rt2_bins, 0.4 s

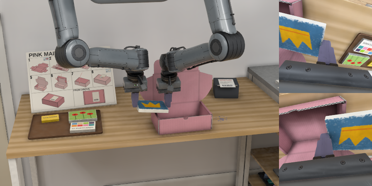R 233 -153 856, 20 1 -98, -14 99 -1, 0. L 211 -10 873, 20 4 -98, -14 99 1, 0. Base. Camera -1450 35 1585, 93 -4 -37, -5 -100 -2

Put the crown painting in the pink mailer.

0 128 128 128 128 128 128 255 128 128 128 128 128 128 254 136 52 125
